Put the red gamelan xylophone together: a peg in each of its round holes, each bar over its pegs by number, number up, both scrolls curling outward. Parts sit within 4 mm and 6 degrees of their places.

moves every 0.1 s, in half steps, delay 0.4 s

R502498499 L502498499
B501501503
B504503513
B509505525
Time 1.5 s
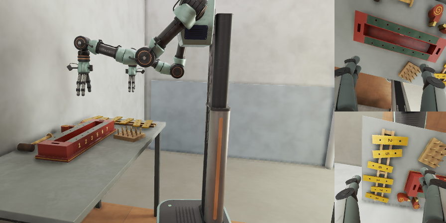C511 R442546683500600500501500400126t500425646i512574647m488574647e518514688 L396538575500600500499500600126t500575645i512426647m488426647e475493569

B514508538
B517511549
B520513558
B523514566
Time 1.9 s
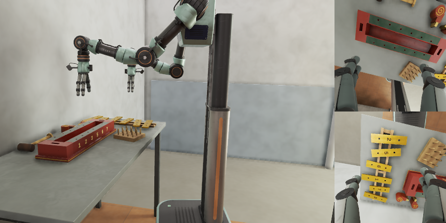C511 R439546679500600499504499400126t500425646i512574647m488574647e513514686 L397538569500600500496500600126t500575645i512426647m488426647e474493565

B525516574
B525517576
B526518578
B526518578
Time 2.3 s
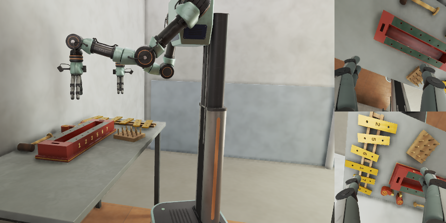C511 R420547654500600500521500402126t500425646i512574647m488574647e493514673 L397538539500600500479500598126t500575645i512426647m488426647e475493548

B525517575
B523515568
B521514562
B518512553
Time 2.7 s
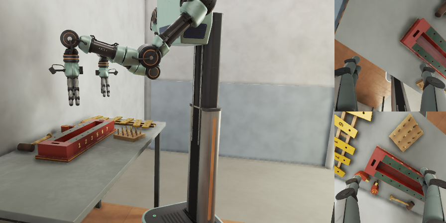C511 R404546616500600500543500410126t500425646i512574647m488574647e471514652 L408538499500600500457500590126t500575645i512426647m488426647e482493526

B514509542
B510506532
B506503518
hold
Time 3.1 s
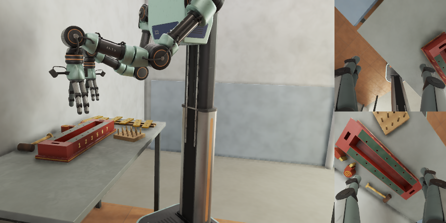C511 R398546583500600500559500419126t500425646i512574647m488574647e456514631 L423539468500600501441500581126t500575645i512426647m488426647e491494509

hold
hold
hold
hold
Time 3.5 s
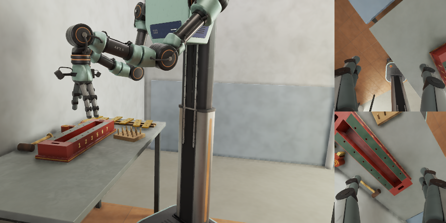C511 R397546571500600500564500423126t500425646i512574647m488574647e452514623 L430539459500600501436499577126t500575645i512426647m488426647e495494504

hold
hold
hold
hold
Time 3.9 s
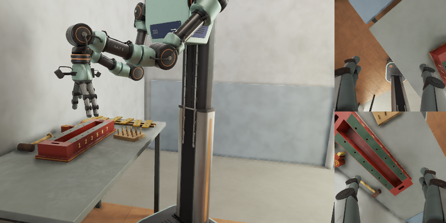C511 R397546573500600500564500423126t500425646i512574647m488574647e452514624 L429538460500600500436500577126t500575645i512426647m488426647e494493504

R512508514500504500500t500501500i500499500m500499500
R523520528498508499500t500510500i500490500m500490500
R534532546499514498500t500512500i500488500m500488500
R545542559499518496500t500510499i500489499m500489499
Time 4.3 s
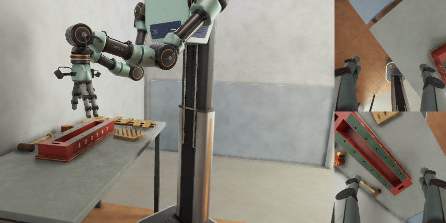C511 R397546572500600500564500423126t500425646i512574647m488574647e452514624 L429538459500600500436500577126t500575645i512426647m488426647e494493504

R551550567497520497500t500508499i500490499m500490499
R554554570497520497500t500506500i500489500m500489500
R557556573497522495500t500506500i500488500m500488500
R555556573497522495500t500506500i500488500m500488500
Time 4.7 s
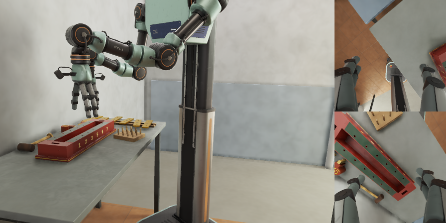C511 R404553581502600499556498417107t500437646i512561647m488561647e457513637 L429538459500600500436500577126t500575645i512426647m488426647e494493504

R554556570497522495500t500507500i500488500m500488500
R554558570497522495500t500508500i500488500m500488500
R546556562499522498500t500509500i500488500m500488500
R541558552499522498500t500509500i500488500m500488500
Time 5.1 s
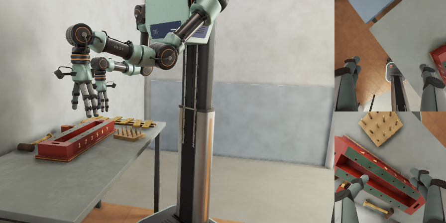C511 R415565596505600497542495410085t500445646i512547647m488547647e465506658 L430538460500600500436500577126t500575645i512426647m488426647e494493504

R534560539499514498500t500509500i500488500m500488500
R524560530t500509500i500488500m500488500
R516550517t500512500i500488500m500488500
R508538509t500512500i500489500m500489500
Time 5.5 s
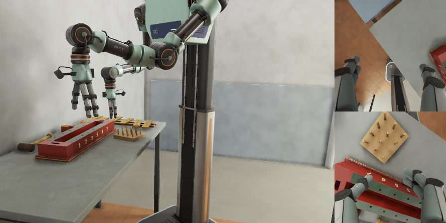C511 R425578609507600494527493404061t500455646i512533647m488533647e471497671 L429538460500600500436500577126t500575645i512426647m488426647e494493504

R504520501t500512500i500495500m500495500
R502508501t500512500i500496500m500496500
Rt500512500
Rt500505498i500494498m500494498
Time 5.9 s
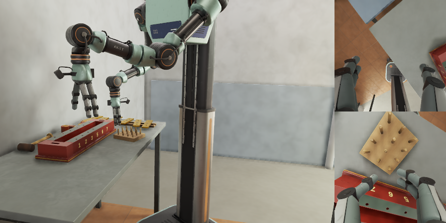C511 R428589614507600494524492403034t500468646i512519647m488519647e475498669 L429538459500600500436500577126t500575645i512426647m488426647e494493504

Rt500503500i500499500m500499500
Rt500505499i500497499m500497499
Rt500511497i500493498m500493498
Rt500501500i500500501m500500501
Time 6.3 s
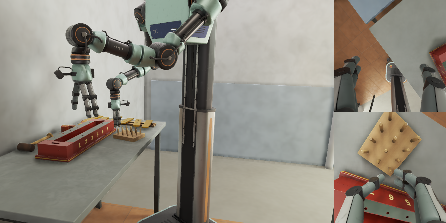C511 R428591614507600494525492403016t500481645i512515646m488515646e476499668 L429538459500600500436500577126t500575645i512426647m488426647e494493504

Ri500504501m500504501
Rt500496502
R504498501
R504496501i500501500m500501500
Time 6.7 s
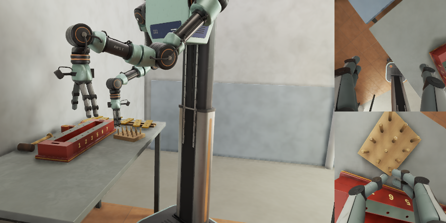C511 R428591614507600494525492403005t500488643i512510645m488510645e476499668 L429538459500600500436500577126t500575645i512426647m488426647e494493504

R504496499
hold
hold
hold
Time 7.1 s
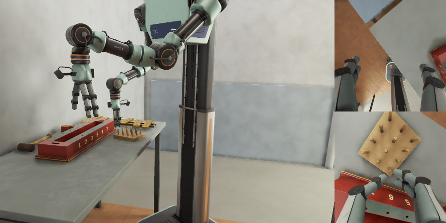C511 R429590614507600494525492403014t500484645i512515646m488515646e476499669 L429538459500600500436500577126t500575645i512426647m488426647e494493504

R501508498
R501518496
R501522496
R501520498
R500518500
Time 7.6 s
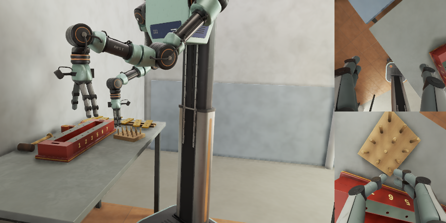C511 R429590613507600494525492403014t500484645i512515646m488515646e476499668 L429538459500600500436500577126t500575645i512426647m488426647e494493504

R502516501
R502510501
R502504501
hold
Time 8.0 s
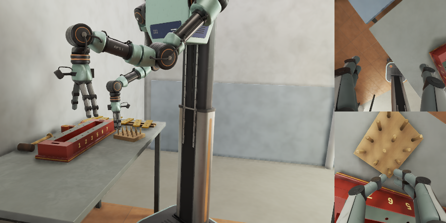C511 R429595613507600494525492403014t500484645i512515646m488515646e477502665 L429538459500600500436500577126t500575645i512426647m488426647e494493504

hold
hold
hold
hold
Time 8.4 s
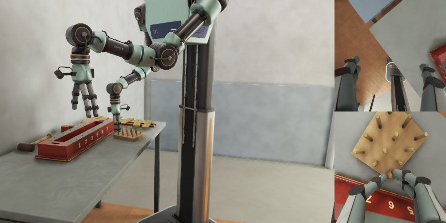C511 R428598613507600494525492403014t500484645i512515646m488515646e477502664 L429538459500600500436500577126t500575645i512426647m488426647e494493504

hold
R500498500t500505500i500495500m500495500
hold
Rt500505500i500495500m500495500
Rt500505500i500495500m500495500
Rt500505500i500495500m500495500
Rt500500499i500499500m500495500
Rt500500499m500501500
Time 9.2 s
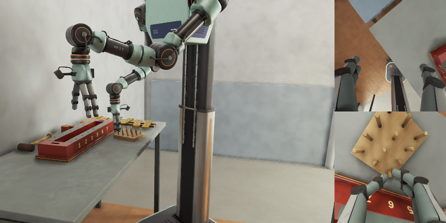C511 R428597613507600494525492403005t500489645i512511647m488511647e477502664 L429538459500600500436500577126t500575645i512426647m488426647e494493504

Rm500502500
Rt500500501i500501500m500503500
Rt500498500i500502500m500504500
Rt500497500i500504500m500505500
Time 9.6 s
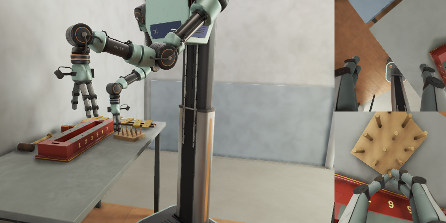C511 R428597613507600494525492403001t500490645i512510647m488506647e477502664 L429538459500600500436500577126t500575645i512426647m488426647e494493504

Rt500495500i500505500m500505500
Rm500504500
Rt500497500
hold
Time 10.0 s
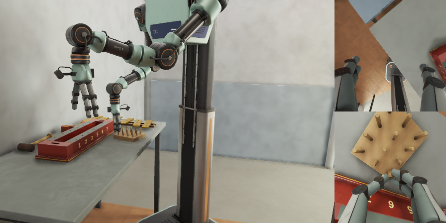C511 R428597613507600494525492403006t500488646i512512647m488511647e477502664 L429538459500600500436500577126t500575645i512426647m488426647e494493504

Rm500501500
Ri500500499
hold
hold
